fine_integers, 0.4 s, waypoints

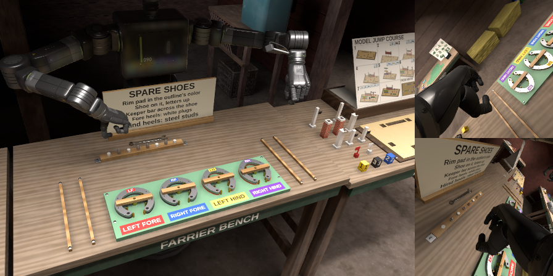R 355 -242 167, 0 0 -100, -21 98 0, 14, tips 17 25 107, 17 65 108, 6 44 74, -9 40 66, -21 39 59. L 522 364 302, 1 -1 -100, -94 34 -1, 14, tips 18 -26 106, 17 -68 108, 6 -43 74, -10 -40 66, -21 -39 60. Base. Camera 1396 -404 920, -72 37 -59, 40 91 7
35532,-24190,16677,-3355,31203,-63,1425,1677,2529,10695,1741,6535,10786,593,4373,7396,-946,4010,6557,-2097,3899,5919,52234,36384,30178,-18051,25701,-169,1441,1753,-2615,10625,1738,-6779,10783,607,-4335,7394,-961,-4034,6596,-2110,-3924,5965,0,0,0

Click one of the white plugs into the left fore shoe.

29935,-20316,11107,-11386,29320,-35,856,1718,2794,10653,1744,6423,10770,536,4372,7430,-946,4010,6657,-2097,3899,6019,52284,36346,30127,-18072,25692,-146,1450,1748,-2581,10644,1732,-6710,10782,573,-4342,7357,-965,-4036,6539,-2110,-3918,5905,0,-6,1
